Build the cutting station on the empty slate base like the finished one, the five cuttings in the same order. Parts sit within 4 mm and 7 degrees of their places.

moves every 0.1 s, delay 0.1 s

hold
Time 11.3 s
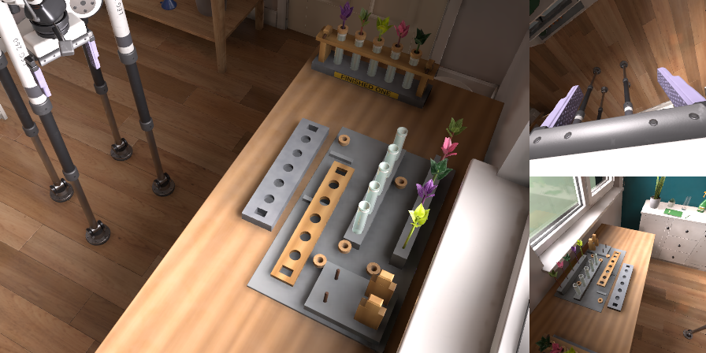C553 R400697459500600500429500429110e318659489

Re500505496
Re500514490
hold
hold
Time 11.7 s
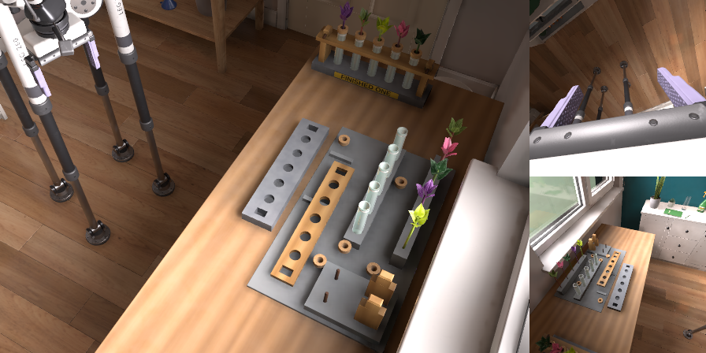C553 R400697459500600500430500429110e318662487

hold
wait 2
B502500500
B508498498
B518495495
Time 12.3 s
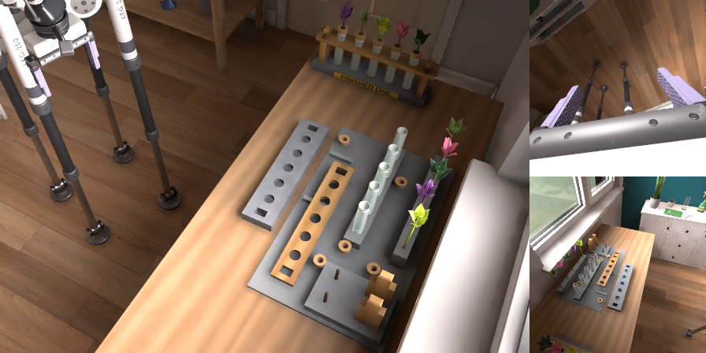C553 R400697459500600500429500429110e318663486

B528492493
B538489491
B547487489
B554485486
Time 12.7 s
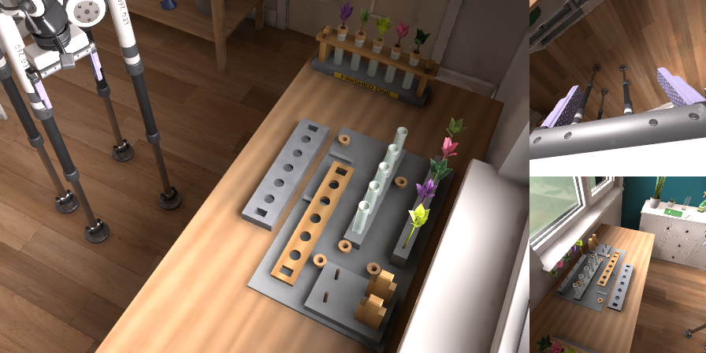C553 R404697448500600500428500430110e322663477

B559483485
B562482485
B564482484
B564482484
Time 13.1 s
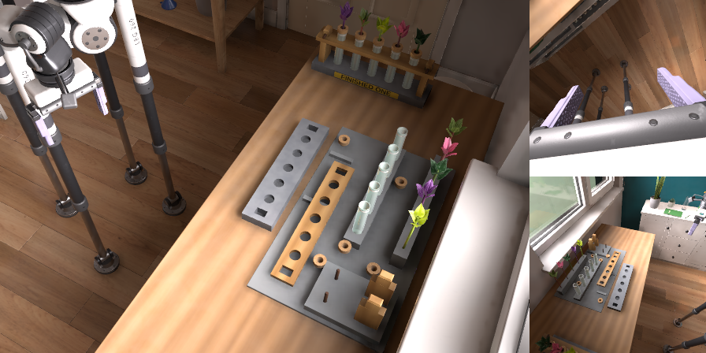C553 R410697426500600500426500433110e331663455

B562482484
B558483486
B552485487
B546488489
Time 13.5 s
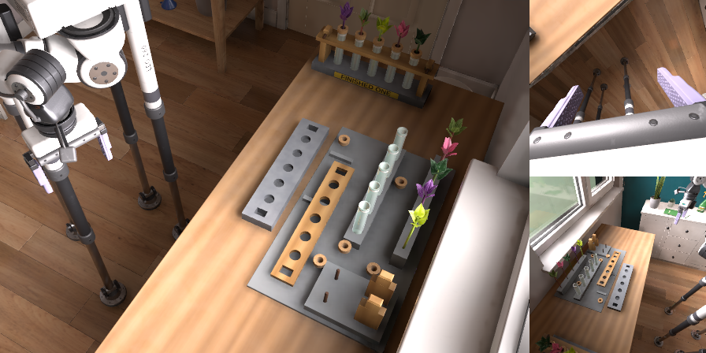C553 R417697395500600500422500437110e339663431

B538490490
B528492493
B518495495
hold
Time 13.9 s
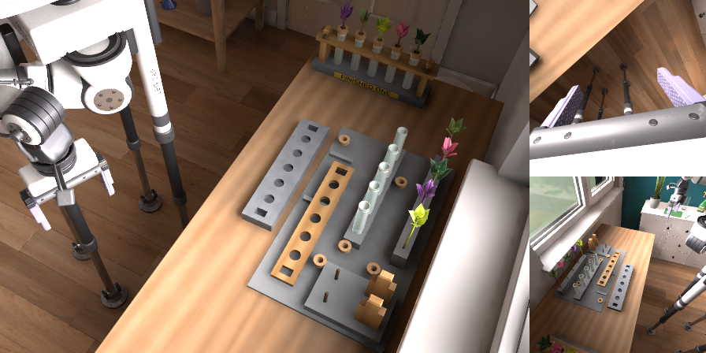C553 R421697377500600501420500440110e343663416

hold
hold
hold
hold
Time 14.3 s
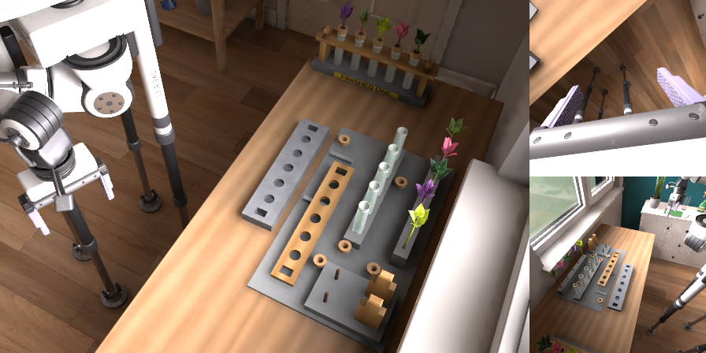C553 R421697376500600500420500440110e343663415

hold
hold
R510502501500499500460
R522505501500498500460
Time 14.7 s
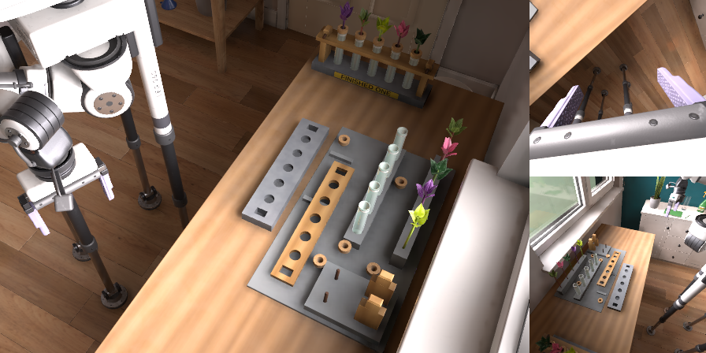C553 R421697376500600500420500440110e343663415

R536509501500496500460
R547511501500495500500e528486467
R552512502500495500460e534487463
R552511502500495499462e538502456
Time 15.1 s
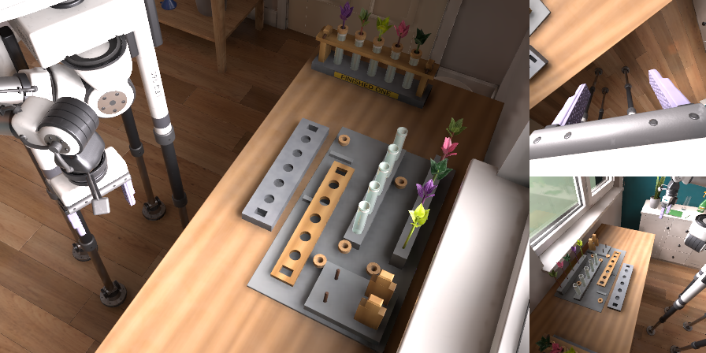C553 R435701376500600500423500436080e352659404

R553511502500495499500e541506456
R553512502500495499500e545502461
R553512502500495500500e548509461
R553512502500495500500e551511464
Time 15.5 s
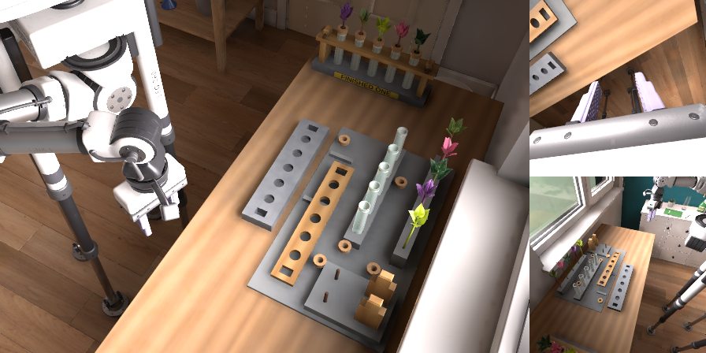C553 R458706376500600501428500430043e370658385

R553513502499494499500e552506472
R553512502499494499500e550501479
R553511502500495499500e551500484
R553511502500495499500e552501487
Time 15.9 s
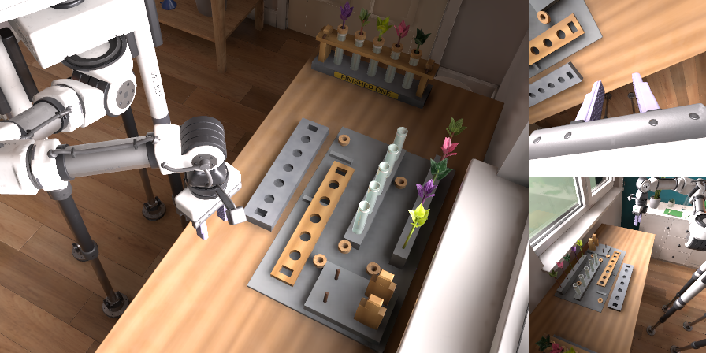C553 R481711377499600500435500424042e392661372

R552512502500495499500e552503490
R553512502500495499500e552505493
R553512501500494499500e552507496
R553512501500494500500
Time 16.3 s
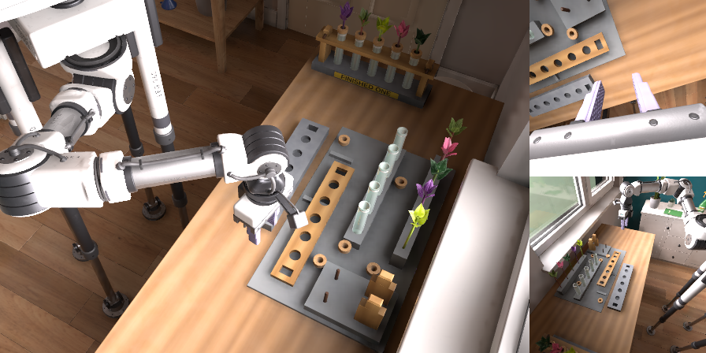C553 R505716378500600501440500420042e416662367

R552512500499495499500
R551513498499496499500
R550514495500496499500e548511508
R549516493500496499500
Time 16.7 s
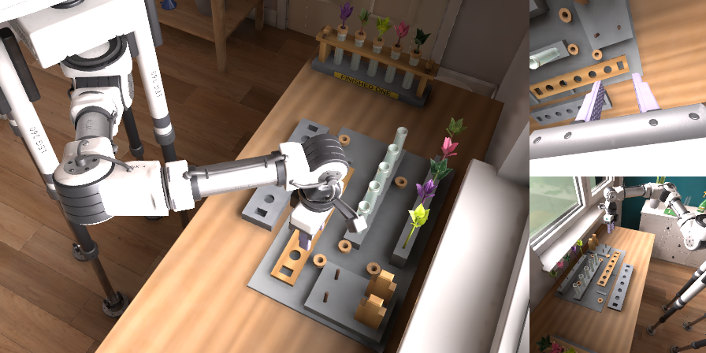C553 R527722378499600500447500415042e438667368

R548517490499497499500
R546518488500498499500
R544518485500498499500
R541519484e540515520
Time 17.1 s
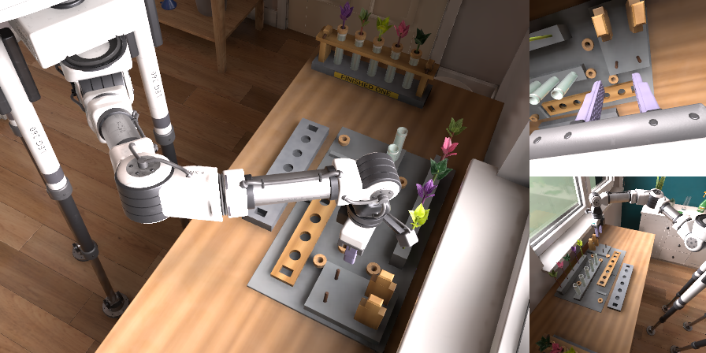C553 R548729374500600501451501413042e459674373

R532516485e533510519
R521511488e522510513
R510505492e510507506
Re502502501
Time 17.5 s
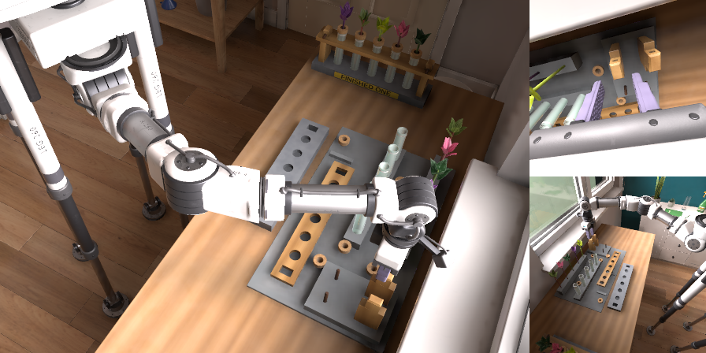C553 R562736369499600501452500412042e474680381

hold
hold
R500507500499500500492
R500515500
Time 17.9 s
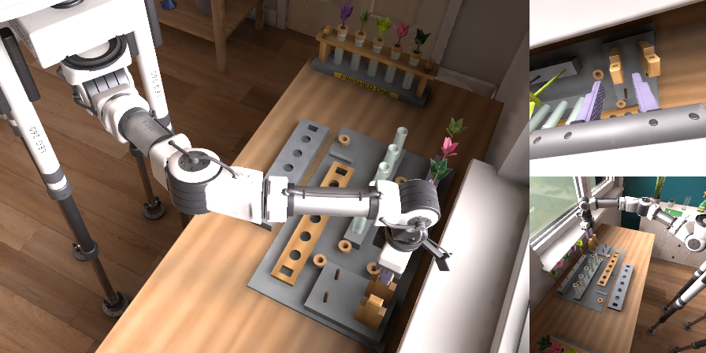C553 R563737368500600501452500412042e474680381

R499521500
R499523500499500500500
R500520500e500506499
R500515500
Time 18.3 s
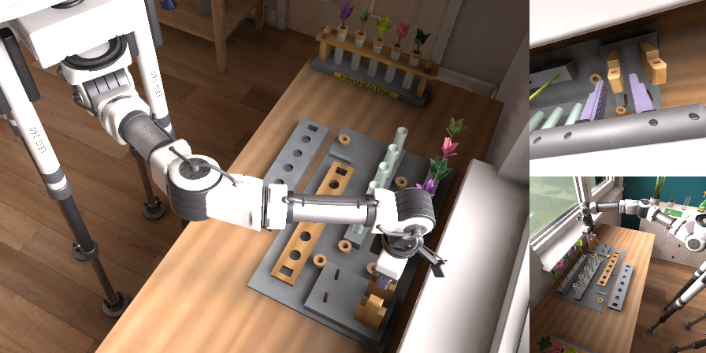C553 R563745368500600499452499412034e474684380

R500508500
hold
hold
R500499500500499500466
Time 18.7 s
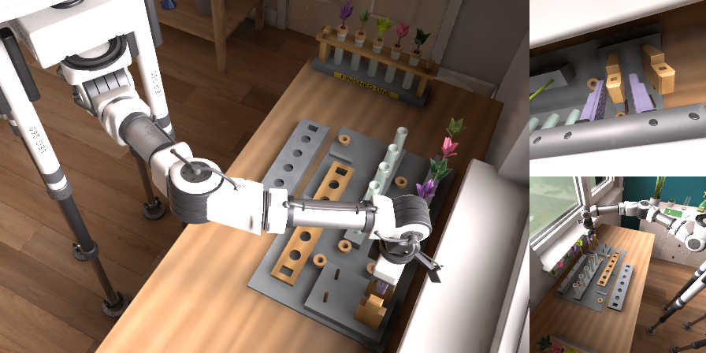C553 R563749368500600499452499412034e474686380

hold
hold
hold
R500500500
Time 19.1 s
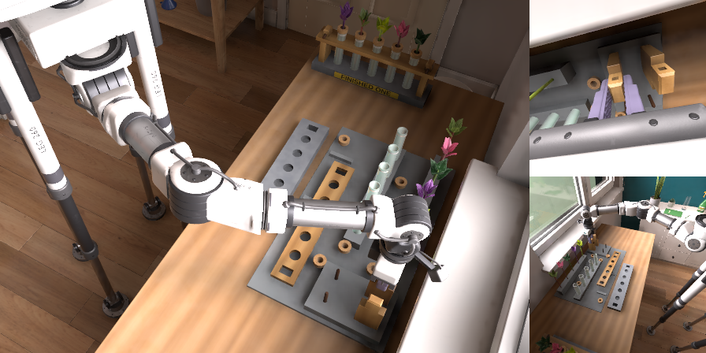C553 R563749368500600499453499412018e474686380

hold
R500498500
R500490500
R500480500
R500476500
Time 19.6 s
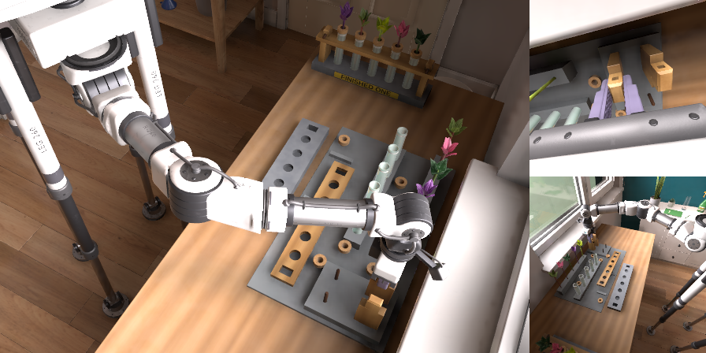C553 R563746368500600499453499412018e474685380

R500479500
R500487500
hold
R500500500
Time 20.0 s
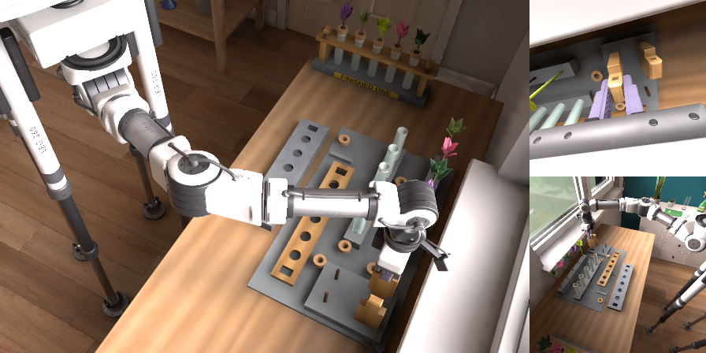C553 R563739368500600499453499412018e474681381

hold
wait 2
R493492504
R485484509e484485491
R477474517e476479488
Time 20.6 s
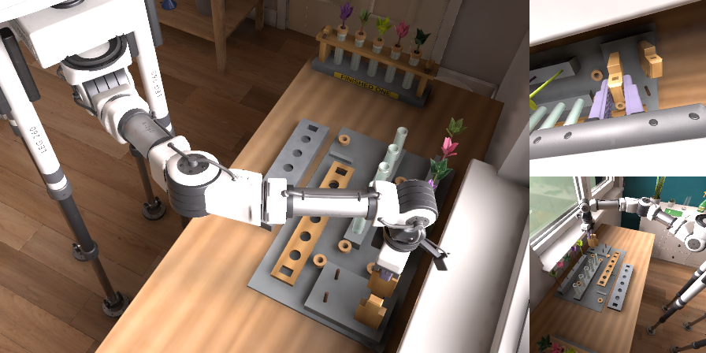C553 R562738369500600499453499412018e473681380

R471469525e472478487
R469470532e472478489
R471475538501500501500e476480493
R475482545e484484497
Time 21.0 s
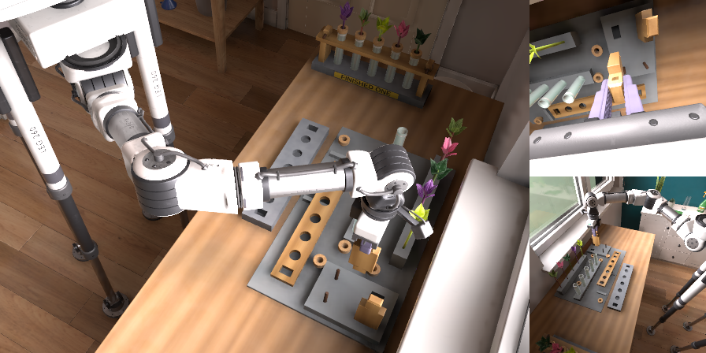C553 R551726379501600498453499412018e461671375

R480489550e491488500
R486498553e500492503
R491504554e507495505
R494508555e512497507
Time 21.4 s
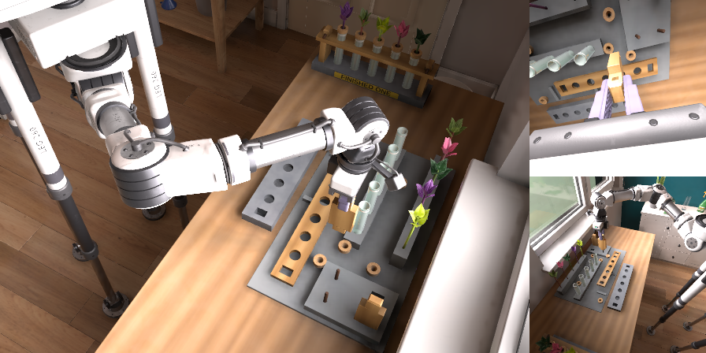C553 R542721400500600499453499412018e456665374

R495510555e516499509
R496511554e519500511
R496511554501499500500e521499513
R495511554e522499515
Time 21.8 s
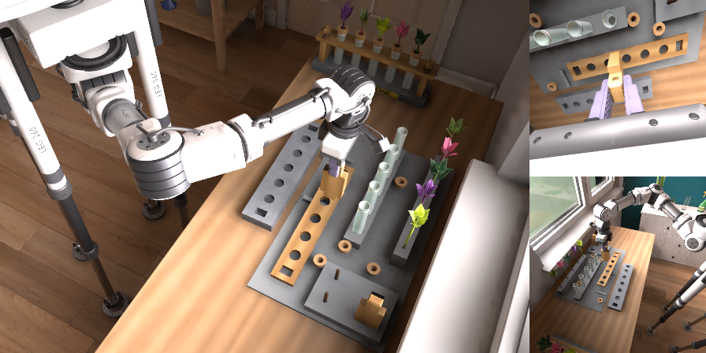C553 R540725423500600499453499412018e463664378

R496510554e524500517
R496510554e526501520
R496510554e527502522
R495511554e528503525
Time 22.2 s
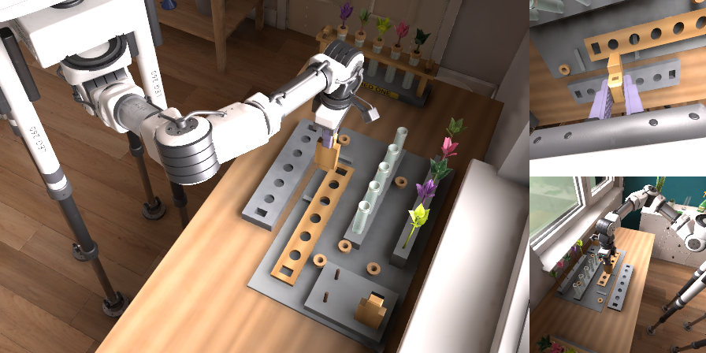C553 R539730447500600499453499412018e474664386

R495511553e527502527
R496510551500499499500e526502529
R496509549e525502530
R496509547e523503530
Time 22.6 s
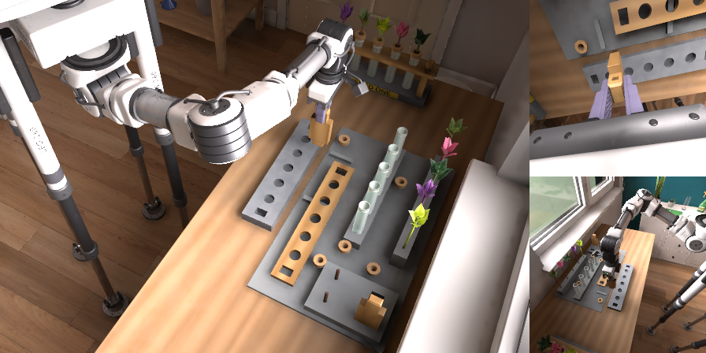C553 R537735470500600499454499411018e486665398

R497510543501500500500e520505528
R498511531e515506521
R499511519e510506514
R499507508
